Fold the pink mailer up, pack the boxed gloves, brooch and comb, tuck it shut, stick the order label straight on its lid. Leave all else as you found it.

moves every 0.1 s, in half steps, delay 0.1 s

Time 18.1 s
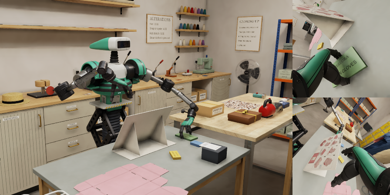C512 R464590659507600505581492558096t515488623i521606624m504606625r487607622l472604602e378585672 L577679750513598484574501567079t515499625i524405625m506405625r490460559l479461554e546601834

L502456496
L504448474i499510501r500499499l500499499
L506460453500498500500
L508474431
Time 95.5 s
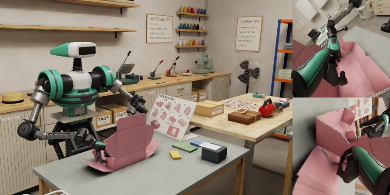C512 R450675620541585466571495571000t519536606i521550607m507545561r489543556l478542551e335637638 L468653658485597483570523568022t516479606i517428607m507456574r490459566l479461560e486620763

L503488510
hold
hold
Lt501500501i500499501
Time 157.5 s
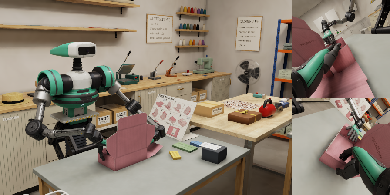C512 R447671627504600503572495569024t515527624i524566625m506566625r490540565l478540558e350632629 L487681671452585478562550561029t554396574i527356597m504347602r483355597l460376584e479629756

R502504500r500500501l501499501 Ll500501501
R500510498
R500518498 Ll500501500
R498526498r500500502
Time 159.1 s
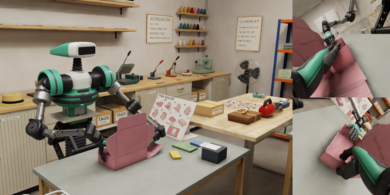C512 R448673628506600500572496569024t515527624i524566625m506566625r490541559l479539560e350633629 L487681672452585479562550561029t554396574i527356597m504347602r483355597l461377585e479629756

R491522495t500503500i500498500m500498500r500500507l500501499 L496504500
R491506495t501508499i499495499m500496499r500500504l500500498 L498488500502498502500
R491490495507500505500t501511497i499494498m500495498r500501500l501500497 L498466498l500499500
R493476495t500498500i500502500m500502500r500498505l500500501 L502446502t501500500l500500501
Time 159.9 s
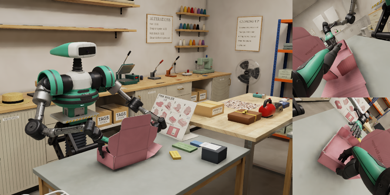C512 R446665627503600503572495569025t515526624i524567625m506566625r490539566l478539560e350631627 L490668675457588480564545563030t557397575i527356597m504347602r483355597l460378586e482626765

R500460500t500501500i500499500 L555450549510498475500t499499500e524452546
R500460500t500502500 L557450549510498473500
R500460500 L557448549510496473500
R500462500 L550454544508496475500
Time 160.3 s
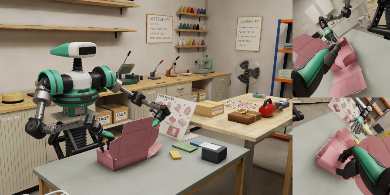C512 R446657627503600504572495569025t515526625i524566625m506566625r490540566l478539560e351629625 L502657685475596485569528567029t556396574i527356597m504347602r483355597l460377585e487616775

R498478500 L531472527505498486500
R500492500502500498500
L500500500
R500502500500500500500
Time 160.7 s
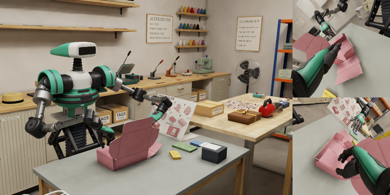C512 R446651627504600504572494569024t515527625i524566625m506566625r490540566l478539560e352628624 L509651691487598488570518569029t556396574i527356597m504347602r483355597l460377585e489611780

hold
hold
hold
hold
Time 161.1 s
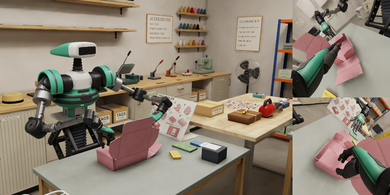C512 R446652627504600504572494569024t515527625i524566625m506566625r490540566l478539560e352628624 L509651691487598488570518569029t556396574i527356597m504347602r483355597l460377585e489611779

L498500502
R500498500 L496498504
hold
hold
hold
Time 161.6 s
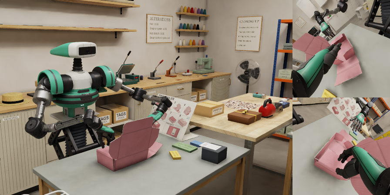C512 R446651627504600504572494569024t515527625i524566625m506566625r490540566l478539560e352628624 L508650692487598488570518569029t556396574i527356597m504347602r483355597l460377585e488611780

hold
Lt512509505i499506507m500503503r500502503
Lt523534521i499514514m501514512r501525518l501510509
Lt512564539i497529523m502523517r504577517l507544520
Lt476585544i498529519m502536517r507597478l516576499
Lt444579529m501527511r506568450l516567467
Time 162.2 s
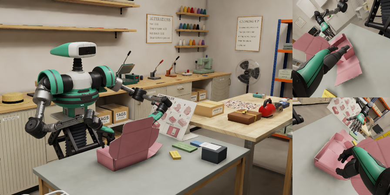C512 R446651627504600504572494569024t515527625i524566625m506566625r490540566l478539560e352628624 L509650692487598488570518569047t577429596i525372612m505361614r484391619l463394598e488611780

Lt451551510i499510504m500517505r503524455l504536458
Lt470526498i500504502m500509501l506508477
Lt488511497i500503501r500501494l504500494
Lt494505498i500501501m500503500l502499496
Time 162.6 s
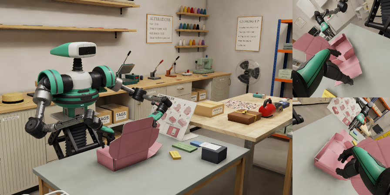C512 R446651627504600504572494569024t515527625i524566625m506566625r490540566l478539560e352628624 L509650692486598488570518569096t522507625i524393624m506391625r490460568l477462563e488611780

R503502506t500505500i500496500m500498501 L507502505t497494500i500507501m500504500
R520508526498500502500t500506500i500495500m500492501 L530510521t498487501i500512501m500509500
R538516547496500504500t500506500i500494500m500495500 L554520539498500500500t499484501i500515501m500513500
R545524552494500505500t500506500i500494500m500494500 L567524548496502500500t500486500i500512500m500513500
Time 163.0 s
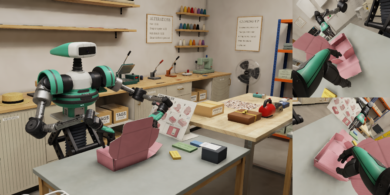C512 R448652629503600504572495569017t515531625i524563626m506564626r490540566l478539560e353628625 L511651693487598488570518569089t515504624i524402625m506398625r490460566l478461560e489611780

R541532549494500505500t500505499i499498500m500498499 L567528548t500488500i500512500m500513500
R532544537t501511496i499495498m500494498r500500498l501500498 L558532541498500500500t500493500i500505500m500512500
R524556526t500501500i500499500m500498500r499500500l501500500 L547542534498500502500t500496500i500505500m500505500
R518568520 L528556522496500502500i500503500m500505500
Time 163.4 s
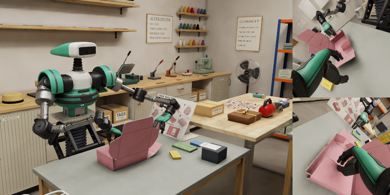C512 R457659639500600500572500569003t515539623i523557625m506557625r490540566l479539559e361630628 L524657703485598486571520568058t515489624i524417625m506415625r490460566l478461559e489611778

R516572517t499495502m500501501r500500501l500500501 L511570509496500502500t500496500i500502500m500501500
R511578513t499496501 L496578496496500502500t501489499i499505499m500504499r500499498l501500498
R509568507t500496501 L489572489498500504500t500498500i500502500m500501500r500499500l501500500
R502540504 L489544491t500504500i500499500r500500501
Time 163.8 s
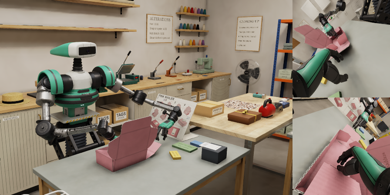C512 R460674642500600501572500569005t515537624i524557626m506557625r490540566l479539560e363634632 L528671705483597482570525567048t515483624i524420625m506419625r490460565l479461559e488615772

Rt500499500 L495514494l500500501
Li500499500
R500498500t500501500
hold
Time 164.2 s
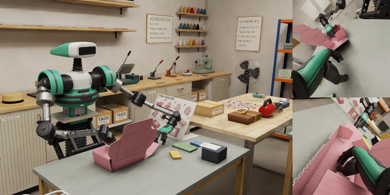C512 R460679643500600501572499569007t515535625i524557626m506557625r490540566l479539560e363635634 L526677704482597482570525567052t515487624i524420625m506419625r490460566l479461560e488617769

Rt500501500
hold
hold
hold
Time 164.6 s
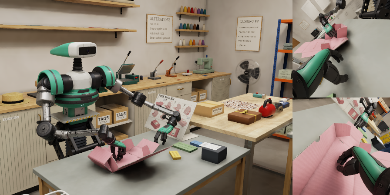C512 R461679643500600501572499569006t515536625i524557626m506557625r490540566l479539560e363635634 L526677704482597483570525567052t515487624i524420625m506419625r490460566l479461560e488617769

R502508500
R502522500
R502526502
R498526502
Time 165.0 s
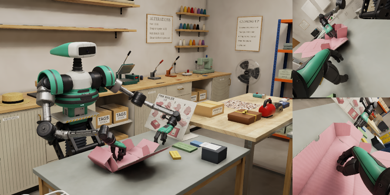C512 R461679642501600500572499569006t516536625i524557626m506557625r490540566l479539560e363635634 L526676704482597482570525567052t515487624i524420625m506419625r490460566l479461560e488617769

Rt499502499
hold
hold
Rt499503500
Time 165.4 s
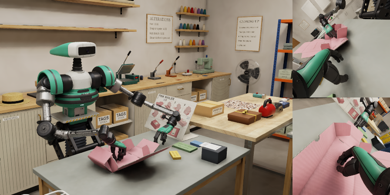C512 R461679643501600500572499569007t515535624i524557625m506557625r490540566l479539560e363635634 L526676704482597482570525567052t515487624i524420625m506419625r490460566l479461560e488617769

Lt500499500
L499474494502500498500t500493500i500506500m500506500
R498522500t499503499 L491432489505498493500t500488500i500512500m500511500e506474546
R498520502t498504499 L480408480509496491500t500488500i500512500m500512500
R498518502 L467410469509498491500t500490500i500512500m500512500
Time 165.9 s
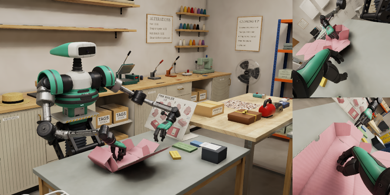C512 R461679643500600500572500569006t516536625i524557626m506557625r490540566l479539560e363635634 L525667703485598485570521568035t515478624i524429625m506428625r490460566l479461560e488615774

R498516502 L452426454509498491500t500491500i500512500m500512500
L439440443509500491500t500491500i500505500m500510500
L430452436507500493500t500494500i500505500m500505500
Rt498504499 L428460432505500493500i500503500m500503500
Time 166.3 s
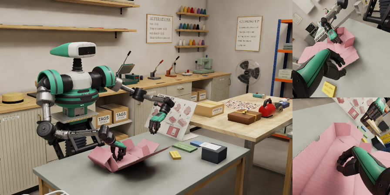C512 R461679643500600500572500569006t515536625i524557626m506557625r490540566l479539560e363635634 L514652693493599492571510570011t515467624i524440625m506442625r490460566l479461560e489610779

Rt498505499 L425474430506500495500t500500499i500501500
L425488428506500495500t500494498i499503499m500504499r500500499l500500499
L443496445t500498500i500501500m501500500r500499500l501500500e503508470
Rt499505499 L473500472t500497499i500503499m500502499
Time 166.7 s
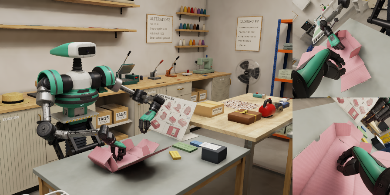C512 R461679643500600500572500569006t515536625i524557626m506557625r490540566l479539560e363635634 L498648679497600497571504571004t515463623i523443625m506445625r490460566l479461559e490612773

Ri500500499 Lt501492497i499506498m499504498r500500498l500500498
Lt500501501i500499500m500499500r500501500l500500501
L504500500500500500500m500497501r500500501l500500501
Ri500500501
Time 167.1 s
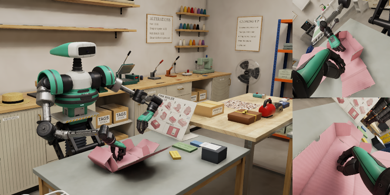C512 R461679643500600500572500569005t515536625i524557625m506557625r490540566l479539560e363635634 L496648678497600497571504571000t515460623i523445624m506445624r490460565l479461559e490613772

R498510498t499501498i500503501m500503500 L495502492
R489486489501498494500t499494498i500508500m500509500 L467506467502500498500
R482456476501496490500t499489499i501512500m500511500 L438508439504500496500
R474436462499498486500t500489501i500509500 L421506425504500496500
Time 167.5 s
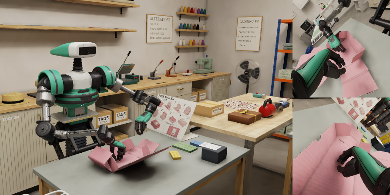C512 R460677641503600500572498570013t514534623i524562625m506563625r490540566l479539560e362635633 L492649674498600498571503571005t515463624i523443625m506443625r490460566l479461560e490613770

R472438456495498486500t501493501 L421510427504500496500
R472444452491500487500 L439524443
R478450456489500489500 L458544462
R488470473i500499500 L471560472
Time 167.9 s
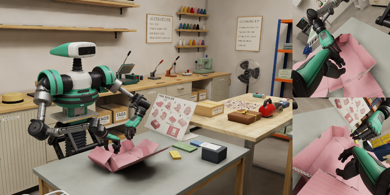C512 R454665631513599495571494570028t515525624i524569625m506568625r490540566l479539560e354632629 L478652660501600500571499571005t515463624i523443625m506443625r490460566l479461560e488618757

R497490490498500498500 L476570476
L478576480
R500500500 L480576484
L485572489
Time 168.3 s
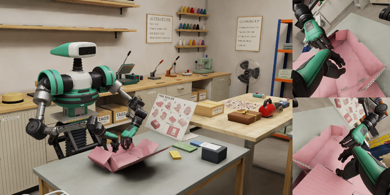C512 R453662629514599493571495571028t515525624i524568625m506568625r490540566l479539560e351631627 L473667655500600500571500571005t515463624i523443625m506443625r490460566l479461560e484623753

L491560493
L496534496
hold
L500500500
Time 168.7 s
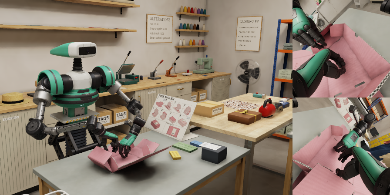C512 R453662629514599493571495571028t515525624i524568625m506568625r490540566l479539560e351631627 L471677653500600500571500571005t515463624i523443625m506443625r490460566l479461560e481627751

hold
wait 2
L500510502
L500528502
L500534502
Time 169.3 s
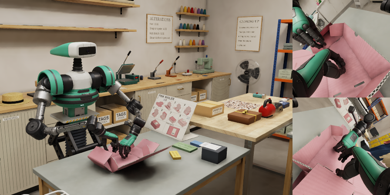C512 R453662629514599493571495571028t515525624i524568625m506568625r490540566l479539560e351631627 L471678653500600500570500571005t516463624i523443625m506443625r490460566l479461560e481627751

L498534504
L498532504502502500500t498500500
hold
hold
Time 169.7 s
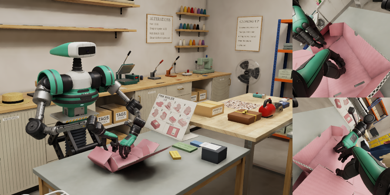C512 R453662630514599493571495571028t515525624i524568625m506568625r490540566l479539560e351631627 L471678653501600499571500571005t516464624i523443625m506443625r490460566l479461560e481627751

hold
R501500494498500500500 Lt499495499i500501500m500502499r500500499l500500499
R492496479496500496500 Lt500491497i499503499m500504498r500500497l500500497
R483494463493500493500 L500530504t500489497i499504499m500504498l501500497
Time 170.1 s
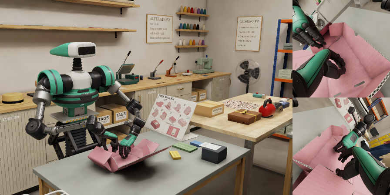C512 R453662629515599492570495571028t515525624i524568625m506568625r490540566l479539560e351631627 L471678653501600499571500571005t516464624i523443625m506444624r490460566l479461559e481627751

R480494456491502491500 L500526504r500500497
R488496453491502491500 L500524502r500500497l501499498
R504500455491500493500 Lr500500497l500500498
R520504458494500497500 Lt500498499r500500497l500500498
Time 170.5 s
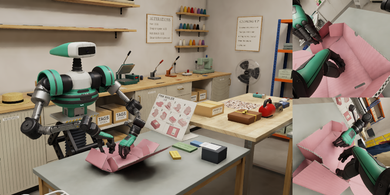C512 R449660620521597486571495570028t515525624i524568625m506568625r490540566l479539560e345629626 L471679653500600499571500571000t516457622i523446624m506447623r490460562l479460556e480628751

R531506463496500498500 Lt500499500i500500501m500499501r500500497l500500498
R533508465 Lt500501500i501499500l500499498
R533508467 Li501499501m500499501r500499499
R531508469 Lt499502501i501498501m500499501r499498500
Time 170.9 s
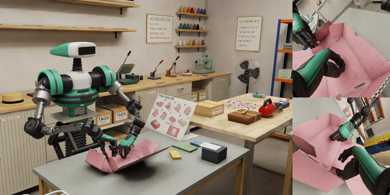C512 R455662612523596484571495571028t515525624i524568625m506568625r490540566l479539560e350629625 L471679653500600499571501571000t516457622i523446624m506446624r490460559l479460553e480628751

R520506482t500500501 Ll500500501
L505524508r500500501
Lt499503501
Lm500498500r500500502l501500501
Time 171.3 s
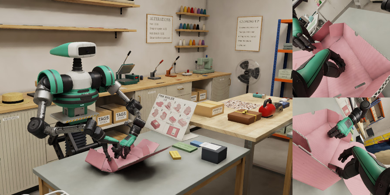C512 R458662609523596484571495571028t515525625i524568625m506568625r490540566l479539560e355628624 L471679653500600498571501571000t516457622i523446624m506446624r490459559l478459554e480628751

Rt500500499 Lt499504501i500498501r500500502l501501502
Lt499505501m500498501r500500502
R504504498 Lt499504501r500501502l500501502
Lt499501501i500499501m500501500r500500501l500500501
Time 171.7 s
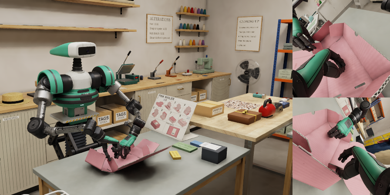C512 R458662609523596484571495571028t515525624i524568625m506568625r490540566l479539560e355628624 L471679653500600498571501571000t516457622i523446624m506445624r490459562l479460556e480628751

Lt500499500i500500501r500500499l500499499
Lm500501500r500500497l501499498
Li500499500r500500497l501499498
Lt499501500m500499500r500499498
Rt500504500i500495500m500495500 Lt499503501i501498501r500499500
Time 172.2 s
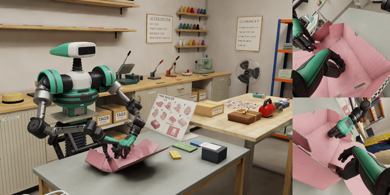C512 R458663609523596484571495571028t515525624i524568625m506568625r490540566l479539560e355628624 L471679653500600498571501571000t516457622i523447624m506446624r490459560l479460555e480628751

R502502496 Lr500500501l500501501
Ri500495500m500495500 Lt500500501i500500501m500500501
R500502496t500503500i500495500m500495500 Lm500501500l500500499
R500500496t500503500i500495500m500495500 Lt499500500r499500499
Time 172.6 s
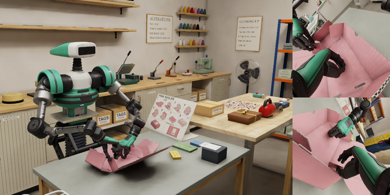C512 R458663609523596484571495571020t515529624i524563625m506563625r490540566l479539560e355628624 L471679653500600498571501571000t516457623i523447624m506445624r490459560l479460555e480628751

R500500496t500503501i500495500m500494500 Lt499502500i500499500m500499500l500500499
R500502496t500503501i500495500m500494500 Lt499503501i500498501r499500500l500500501
R500502496t500504500i500494500m500494500 Lt499504501r500500501
Rt500506500i500494500m500494500 Lr500500502l501500502
